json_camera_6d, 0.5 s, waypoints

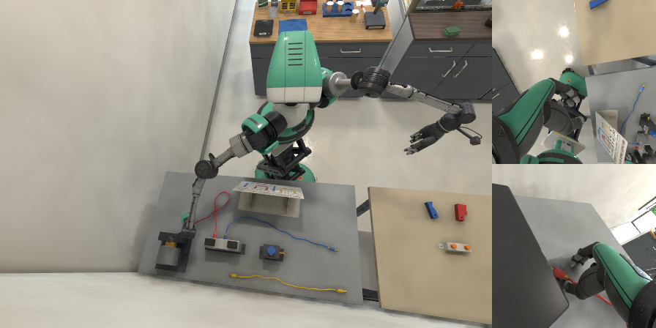R -336 354 1365, 6 44 89, -44 -79 42, 30, tips 15 24 124, 23 69 125, 6 69 125, -10 41 66, -21 39 60. L 704 -61 992, -77 50 40, -53 -13 -84, 29, tips 15 -25 125, 24 -69 126, 7 -69 126, -10 -40 66, -21 -39 59. Base. Camera 1355, -11 -42 -90
{"right": {"position": [-0.336, 0.354, 1.365], "rotation": [-0.895, 0.422, -0.146, -0.442, -0.791, 0.424], "gripper": 0.030, "thumb": [0.015, 0.024, 0.124], "index": [0.023, 0.069, 0.125], "middle": [0.006, 0.069, 0.125], "ring": [-0.010, 0.041, 0.066], "little": [-0.021, 0.039, 0.060]}, "left": {"position": [0.704, -0.061, 0.992], "rotation": [0.367, 0.858, -0.360, -0.526, -0.127, -0.841], "gripper": 0.029, "thumb": [0.015, -0.025, 0.125], "index": [0.024, -0.069, 0.126], "middle": [0.007, -0.069, 0.126], "ring": [-0.010, -0.040, 0.066], "little": [-0.021, -0.039, 0.059]}, "base": [0.000, 0.000, 0.000]}

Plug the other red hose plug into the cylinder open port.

{"right": {"position": [-0.342, 0.326, 1.379], "rotation": [-0.934, 0.348, -0.077, -0.346, -0.832, 0.433], "gripper": 0.029, "thumb": [0.015, 0.024, 0.124], "index": [0.023, 0.069, 0.125], "middle": [0.006, 0.069, 0.125], "ring": [-0.010, 0.041, 0.066], "little": [-0.022, 0.039, 0.059]}, "left": {"position": [0.704, -0.061, 0.992], "rotation": [0.368, 0.858, -0.360, -0.527, -0.127, -0.841], "gripper": 0.029, "thumb": [0.015, -0.025, 0.125], "index": [0.024, -0.069, 0.126], "middle": [0.007, -0.069, 0.126], "ring": [-0.010, -0.040, 0.065], "little": [-0.021, -0.039, 0.059]}, "base": [0.000, 0.000, 0.000]}
